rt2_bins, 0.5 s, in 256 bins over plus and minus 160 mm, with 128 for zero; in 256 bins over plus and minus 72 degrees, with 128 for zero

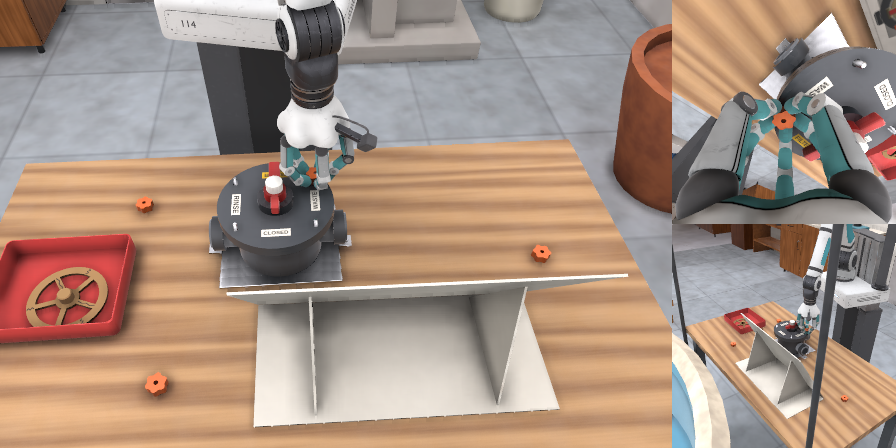R 365 210 123, 0 0 -100, 13 -99 0, 21, tips 0 -18 146, 16 -7 146, 12 13 146, -9 16 146, -18 -5 146. Camera 969 345 724, -64 -11 -76, -17 99 1

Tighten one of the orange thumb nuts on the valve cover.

0 128 128 128 128 128 127 243 127 109 142 149 113 150 145 147 150 121 154 150 102 125 150
